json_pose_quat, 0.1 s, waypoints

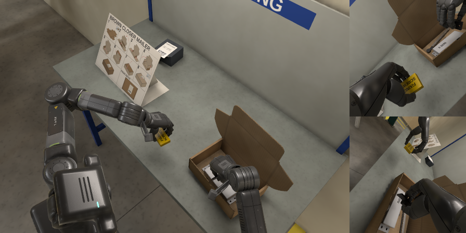R 486 -12 139, 17 -2 -99, 8 100 0, 12, tips 15 30 124, 22 58 126, 4 57 125, -13 55 122, -28 54 109. L 405 251 153, 0 0 -100, -99 11 0, 40, tips 15 -18 124, 20 -73 126, 4 -73 125, -13 -72 122, -28 -69 109. Base. Camera 87 -282 1107, 35 49 -80, 82 -58 0
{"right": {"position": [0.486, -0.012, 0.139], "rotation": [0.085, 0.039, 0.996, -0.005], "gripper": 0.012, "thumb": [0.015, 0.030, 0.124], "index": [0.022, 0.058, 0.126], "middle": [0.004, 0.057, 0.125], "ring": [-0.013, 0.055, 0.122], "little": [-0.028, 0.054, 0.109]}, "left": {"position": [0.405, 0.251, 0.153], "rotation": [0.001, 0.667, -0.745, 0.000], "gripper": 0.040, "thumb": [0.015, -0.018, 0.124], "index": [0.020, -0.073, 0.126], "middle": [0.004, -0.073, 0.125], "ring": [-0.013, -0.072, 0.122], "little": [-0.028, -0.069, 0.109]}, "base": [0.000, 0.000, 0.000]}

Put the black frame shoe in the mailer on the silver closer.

{"right": {"position": [0.516, -0.036, 0.056], "rotation": [0.088, 0.020, 0.996, -0.003], "gripper": 0.000, "thumb": [0.014, 0.051, 0.118], "index": [0.020, 0.044, 0.121], "middle": [0.004, 0.053, 0.123], "ring": [-0.012, 0.051, 0.120], "little": [-0.028, 0.055, 0.109]}, "left": {"rotation": [0.001, 0.665, -0.747, 0.000], "gripper": 0.025, "thumb": [0.016, -0.041, 0.119], "index": [0.021, -0.060, 0.123], "middle": [0.004, -0.066, 0.123], "ring": [-0.013, -0.068, 0.122], "little": [-0.028, -0.068, 0.109]}}
